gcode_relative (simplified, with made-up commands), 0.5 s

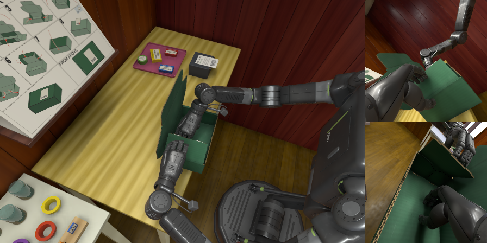R 513 18 18, 5 1 -100, 7 100 2, 30, tips 16 24 125, 21 69 125, 4 69 126, -12 69 121, -28 72 109. L 488 151 114, 17 -67 -72, -9 72 -69, 58, tips 15 -11 124, 21 -85 125, 4 -83 125, -12 -83 122, -28 -86 109. Base. Camera 338 496 852, 24 -53 -81, -89 -46 4

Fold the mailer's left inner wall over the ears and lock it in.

T1 G91 G1 X0.0 Y0.0 Z0.0 A0.0 B0.0 C0.0 S30.2
T2 G91 G1 X2.2 Y-13.2 Z-27.8 A19.7 B-0.7 C1.3 S57.4
T2 M100 (index) 0.1 1.1 -0.1
